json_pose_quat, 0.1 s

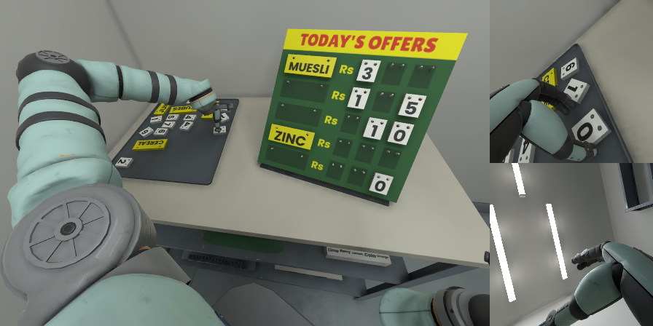R 289 -112 315, 15 44 88, 5 -90 44, 81, tips 13 -10 103, 18 89 104, 3 90 105. L 507 533 43, 0 -1 -100, -72 -69 1, 53, tips 13 -6 104, 18 -71 105, 3 -72 105. Base. Head 39 42. Camera 140 54 483, 46 47 -75, 62 -78 -10
{"right": {"position": [0.289, -0.112, 0.315], "rotation": [0.008, -0.077, -0.227, -0.971], "gripper": 0.081, "thumb": [0.013, -0.010, 0.103], "index": [0.018, 0.089, 0.104], "middle": [0.003, 0.090, 0.105]}, "left": {"position": [0.507, 0.533, 0.043], "rotation": [0.005, 0.920, -0.391, 0.003], "gripper": 0.053, "thumb": [0.013, -0.006, 0.104], "index": [0.018, -0.071, 0.105], "middle": [0.003, -0.072, 0.105]}, "base": [0.000, 0.000, 0.000], "head": [0.680, 0.733]}

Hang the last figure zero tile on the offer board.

{"left": {"position": [0.507, 0.536, 0.038], "rotation": [0.000, 0.915, -0.403, 0.001], "thumb": [0.013, -0.007, 0.104], "index": [0.018, -0.072, 0.105]}}
